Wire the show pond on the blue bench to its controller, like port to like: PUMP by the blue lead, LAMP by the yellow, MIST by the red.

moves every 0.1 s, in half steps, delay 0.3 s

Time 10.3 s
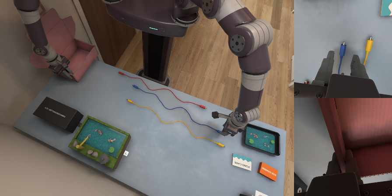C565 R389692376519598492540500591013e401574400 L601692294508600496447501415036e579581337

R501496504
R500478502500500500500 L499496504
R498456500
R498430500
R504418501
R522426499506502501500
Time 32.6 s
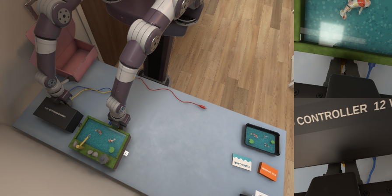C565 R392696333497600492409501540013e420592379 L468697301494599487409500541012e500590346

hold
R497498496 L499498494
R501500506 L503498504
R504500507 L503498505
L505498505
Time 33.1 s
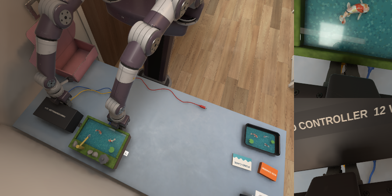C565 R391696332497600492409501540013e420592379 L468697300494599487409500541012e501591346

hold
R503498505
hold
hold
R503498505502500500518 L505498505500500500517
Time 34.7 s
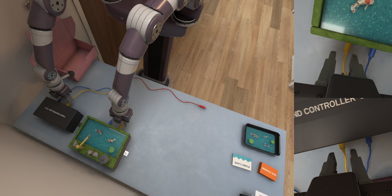C565 R394688337494599490413500549031e421578380 L473688304494598483405500532032e502577348

R574486560503546504500 L623488534498454498500
R576490562502546502500 L623492534498456498500
R576494562500546502500 L623496532498456498500
R576496562501546504500 L621498530498454498500
R576498560503546504500 L623500530499454496503
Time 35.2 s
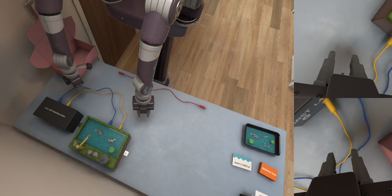C565 R411682351488599494438498579034e430563382 L502682313500598480400499495032e514563350

R576502560502546502500 L625502530499454496500
R576504560502546502503 L623504530497456496500
R576506560502546502500 L623506530497456496500
R574508560502546502500e551500512 L622506528497456496500
R576510560502546502500e551502508 L624510528497454496500e563506508
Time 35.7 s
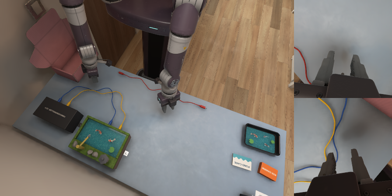C565 R431682366485599500476496597034e445559388 L533683320509598481410500456035e533562358

R575514558502546502500e531502500 L622512528499454496500e561510500
R575518558504546499500 L622516528499454496500e562516502
R568524553504544499500 L612520528499458496500
R556528546502538502500 L595524525499464494500
R539526533502528500500 L567524517497472495500e534528497
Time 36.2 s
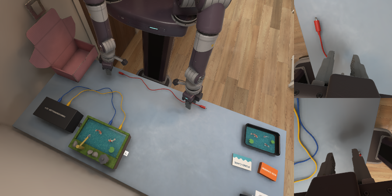C565 R450684381484598508516495599037e459560392 L564685327517597484434500425035e550564362

R522526520502520498500 L541526512499480496500
R508520509500512498500 L519518504500488498500
L507508503500494498500
L501500504
hold
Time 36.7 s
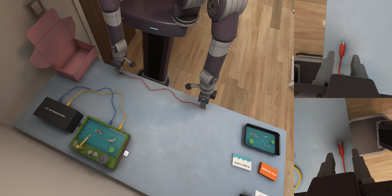C565 R462691389487598514542493591037e468565392 L582692331522597489455500411035e562570362

hold
hold
hold
hold
L496498503
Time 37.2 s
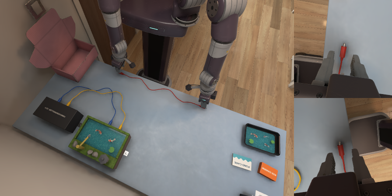C565 R462692389487598513543493590037e468567392 L583693331523597489456500410035e562572362

hold
hold
hold
R500522498500502500495 L500518502500500500495
R501542496500502500491 L502538500500498500492
R501548496 L502544500
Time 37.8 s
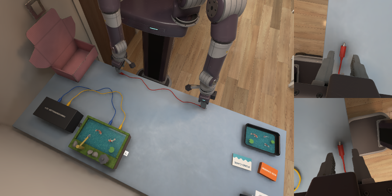C565 R462692389487598513543493590037e468567392 L583693331523597489456500410035e562572362

R502538498 L500538500
R500526500 L498526502e502524491
R500516502 L498514502
R501508504 L498504502
R500504502 L498502502
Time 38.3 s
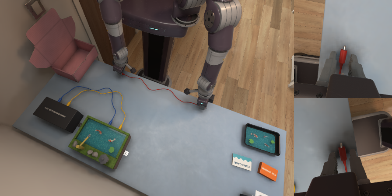C565 R462701388487598514543493590028e469575390 L583702331523597490457501410027e562580360

hold
hold
R498498502
R499498504500500500473 L500498502498500500473
hold
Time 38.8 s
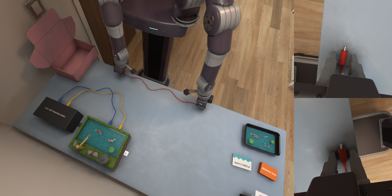C565 R462703388487598514543493590028e469578390 L583704331523597489457500410027e562582359

hold
hold
L498496502
hold
hold
hold
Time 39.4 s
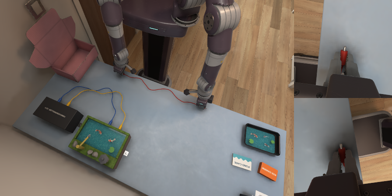C565 R462703388487598514543493590012e469578390 L583704331523597489457500410012e563582360

R498480500500498500500e498482513 L498478502500502500500
R498458498500492500500 L495456503500506500500
R491436494500480500500 L480434502500514500500
R484422491500470500500 L460422502500522500500
R474412481498464500500 L435412501500528500500
R466416474498462502500 L416414501502532500500
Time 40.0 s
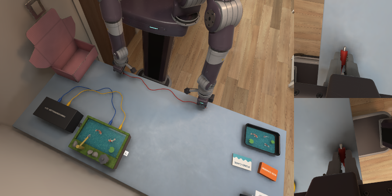C565 R462699387487598513541493591012e468574392 L583700331523597488455499411012e562578360

R461422469500462502500 L402422500502534500500
R461430467500464502500 L396432499502532502500
R458438464500466502500 L389440498502534502500
R455446462500468502500 L385448499502534502500
R455456462500470500500 L381458498500534502500
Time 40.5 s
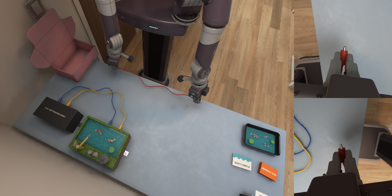C565 R456679382483598507512495599012e464555397 L566679330520596482435500424012e552558365

R455464460498472500500 L377466499501534504500
R455472458498472500500 L375474499503534504500
R453478459498472500500 L375480499502532502500
R453488459498474500500 L373488498500534502500
R455496458498474500500 L372496496500534502500
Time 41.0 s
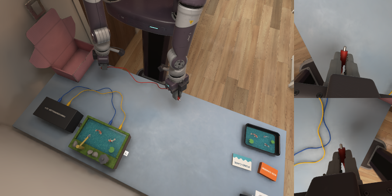C565 R444666372482598501483496599012e457545397 L536666329514596477415500447012e535546368

R454502456498474502500 L372504496500534502500
R454510456498474500500 L374512495500534502500
R454518456498472500500 L376520495500534502500
R454526456498470500500 L376526493500534502500
R456532456496470501500 L378534492500534502500
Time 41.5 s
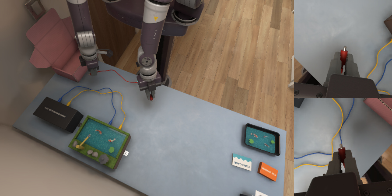C565 R432663360482598496460496592012e450545393 L504664328508597475404501474012e517545366

R458540454496470501500 L382542492500534502500
R460548453498468500500 L385550489498534502500
R460556453498464498500 L391556486499534504500
R461564451496462499500 L396564483499534504500
R463570450496460499500 L404570481500532502500
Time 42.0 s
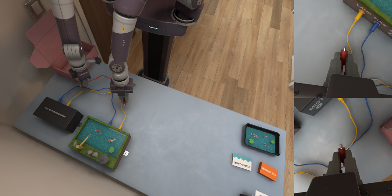C565 R420671348484598490437498578012e441554386 L473672326501597475400502503012e498555364

R468568455498464500500 L424570479498530502500
R478558464498468500500 L444562477498524502500
R486544472496476501500 L465546481498518502500e487564486
R494530481496484499500 L483530485498512502500
R500514490498492500500 L494516493
